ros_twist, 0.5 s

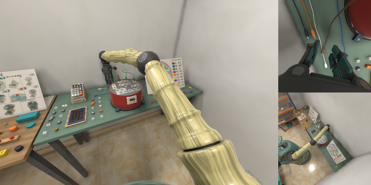R 989 -8 83, 0 -2 -100, -89 45 -1, 40. Base. Head -18 34. Camera 135 -28 495, 79 -26 -56, -31 -95 0

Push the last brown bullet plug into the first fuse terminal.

twist: {linear: {x: -0.001, y: -0.001, z: -0.030}, angular: {x: 0.02, y: 0.01, z: -0.02}}
gripper: {position: 0.040}
cmd_vel: {linear: {x: 0.000, y: 0.000}, angular: {z: 0.000}}
head: {pan: 0.00, tilt: 0.00}
